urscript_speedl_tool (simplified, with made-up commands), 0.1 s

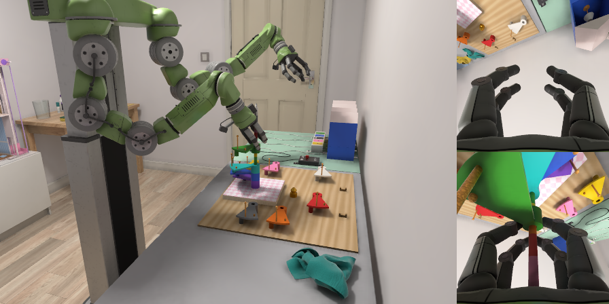R 105 335 1113, 52 84 16, -30 0 96, 23, tips 18 -19 146, 18 20 146, -18 5 146, -18 -4 146. L 308 139 1439, 46 71 -54, 76 0 65, 43, tips 18 30 147, 18 -29 146, -18 -30 147, -18 30 146. Base. Camera 1310, 0 31 95, 100 1 0

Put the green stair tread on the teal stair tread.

right: speedl(in_tool([0.049, 0.000, 0.079, 0.00, 0.00, 0.00]), a=5)
right: rq_move(238)
right: set_thumb([0.000, 0.000, 0.000])
right: set_index([0.000, 0.000, 0.000])
right: set_middle([0.000, 0.000, 0.000])
right: set_ring([0.000, 0.000, 0.000])
left: speedl(in_tool([0.000, 0.000, 0.000, 0.00, 0.00, 0.00]), a=5)
left: rq_move(168)
left: set_thumb([0.000, 0.000, 0.000])
left: set_index([0.000, 0.000, 0.000])
left: set_middle([0.000, 0.000, 0.000])
left: set_ring([0.000, 0.000, 0.000])
set_base([0.000, 0.000, 0.00])
